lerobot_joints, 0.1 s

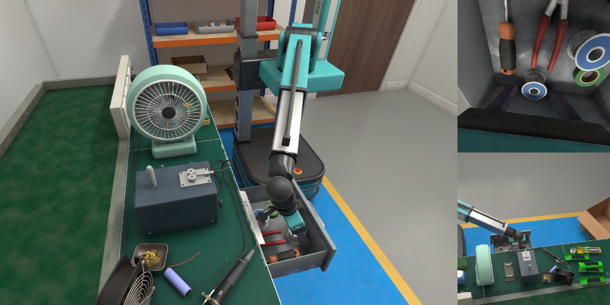R joints 28 76 254 21 -88 60, 716 -239 33, 0 40 -91, -100 0 0, 84. Torso joints 432. Camera 1158 -603 812, -75 19 -64, 24 97 1
{"j1.pos": 27.5, "j2.pos": 76.0, "j3.pos": 253.8, "j4.pos": 21.1, "j5.pos": -87.6, "j6.pos": 59.5, "grip.pos": 65, "t1.pos": 432.0}

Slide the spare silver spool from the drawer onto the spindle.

{"j1.pos": 27.5, "j2.pos": 76.1, "j3.pos": 253.4, "j4.pos": 21.1, "j5.pos": -87.6, "j6.pos": 59.5, "grip.pos": 34, "t1.pos": 432.0}
